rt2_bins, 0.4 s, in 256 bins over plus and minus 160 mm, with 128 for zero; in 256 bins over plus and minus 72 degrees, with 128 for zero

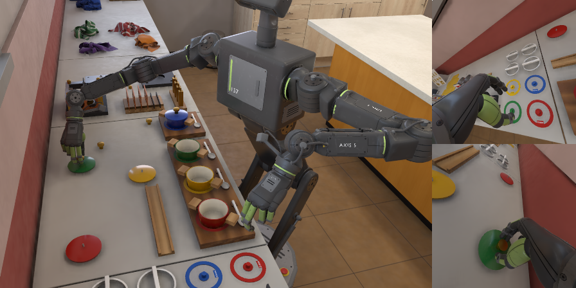R 511 -445 43, -1 0 -100, 65 76 -1, 34, tips 15 23 125, 23 72 125, 6 72 126, -10 40 66, -21 39 59. L 386 335 230, 0 1 -100, -100 0 0, 52, tips 15 -13 124, 24 -81 126, 6 -80 125, -10 -40 66, -22 -39 60. Base. Camera 969 759 936, -58 -59 -56, -73 68 4

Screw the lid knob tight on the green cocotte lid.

0 128 130 129 128 127 150 164 128 128 128 128 128 128 128 128 128 128 128 128 128 128 128 128 128 128 128 128 128 116 128 128 128 128 128 128 128 128 128 128 128 128 128 128 128 128 128 128
